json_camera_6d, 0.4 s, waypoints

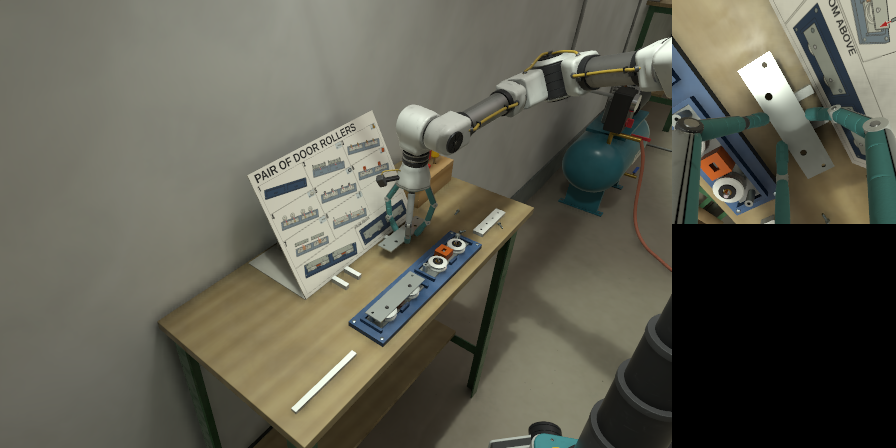R 180 23 1254, 1 80 59, 19 -59 79, 43, tips 0 -26 198, 31 17 200, -20 9 198. Base. Camera 801, -1 -80 -60
{"arm": {"position": [0.180, 0.023, 1.254], "rotation": [-0.982, -0.106, 0.157, 0.189, -0.585, 0.788], "gripper": 0.043, "thumb": [0.000, -0.026, 0.198], "index": [0.031, 0.017, 0.200], "middle": [-0.020, 0.009, 0.198]}, "base": [0.000, 0.000, 0.000]}

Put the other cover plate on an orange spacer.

{"arm": {"position": [0.249, 0.033, 1.188], "rotation": [-0.982, -0.104, 0.158, 0.189, -0.586, 0.788], "gripper": 0.028, "thumb": [0.000, -0.022, 0.197], "index": [0.016, 0.008, 0.197], "middle": [-0.012, 0.007, 0.196]}, "base": [0.000, 0.000, 0.000]}
